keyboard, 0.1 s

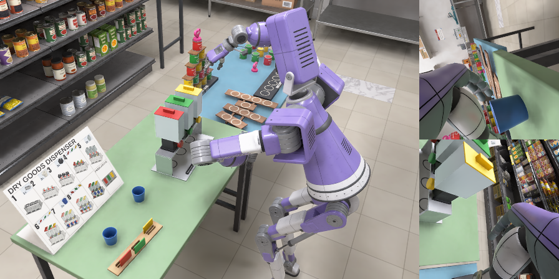R 36 939 1701, -18 92 34, -88 0 -47, 38, tips 15 10 125, 15 83 126, 6 44 74, -10 40 66. L 160 1192 1467, -63 40 66, -72 1 -69, 67, tips 15 -5 125, 24 -87 125, 6 -87 125, -10 -40 66. Base. Camera 1248, 2 63 78, 100 -3 0

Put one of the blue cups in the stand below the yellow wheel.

R> x1 L> a2 f4 w2 x7 thumb 0 -1 0 index 0 1 0 middle 0 1 0
